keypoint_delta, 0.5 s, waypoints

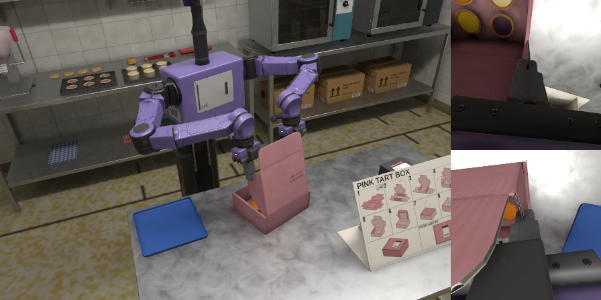R 39 770 1031, 11 98 -16, -75 -2 -66, 2. L 219 770 1164, 11 98 -15, 85 -2 52, 2. Base. Camera 1838, -4 54 84, 100 7 0

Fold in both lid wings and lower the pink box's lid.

R456553572544470433547472442 L444554564541470436552469436 B500500500
